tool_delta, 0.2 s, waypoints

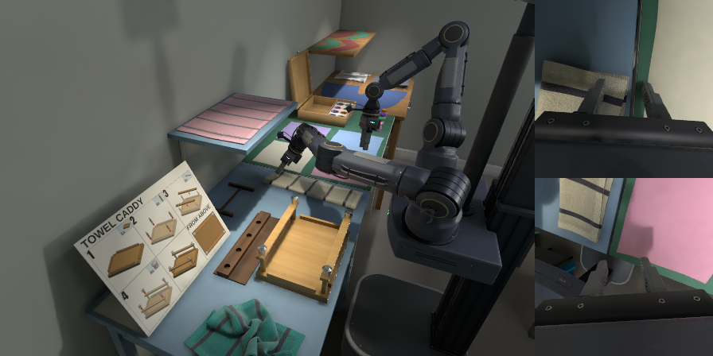R 402 632 1229, -10 96 -25, 4 26 96, 46. L 60 770 1280, -45 87 19, 41 1 91, 53. Base. Camera 794, 0 54 84, 100 0 0

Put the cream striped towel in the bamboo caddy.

R499500500500500500500 L499499493501500501500 B500500500
